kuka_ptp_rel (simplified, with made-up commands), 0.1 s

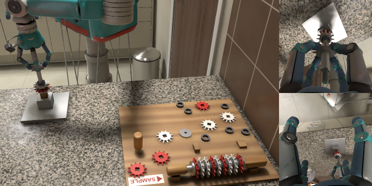R joints 100 13 -52 86 96 -110 5, 349 60 1178, 0 0 -100, 0 100 0, 126, tips 0 -73 123, 72 0 123, 0 72 123, -72 0 123. L joints 83 67 -71 106 -81 90 33, 448 271 1071, -1 0 -100, 92 -40 -1, 34, tips 0 23 123, 24 0 123, 0 -24 123, -24 0 123. Torso joints 500. Base. Camera 801 1115 1568, -57 -57 -59, -70 71 0

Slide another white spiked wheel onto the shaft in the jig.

L: PTP_REL {A1 -0.29, A2 -0.12, A3 -0.11, A4 0.05, A5 -0.30, A6 -0.28, A7 0.06}
L: GRIP(34.9)
L: SET_thumb({thumb_x 0.0, thumb_y 3.2, thumb_z 1.0})
L: SET_index({index_x 3.7, index_y 0.0, index_z 1.1})
L: SET_middle({middle_x 0.0, middle_y -3.7, middle_z 1.0})
L: SET_ring({ring_x -3.7, ring_y 0.0, ring_z 1.1})
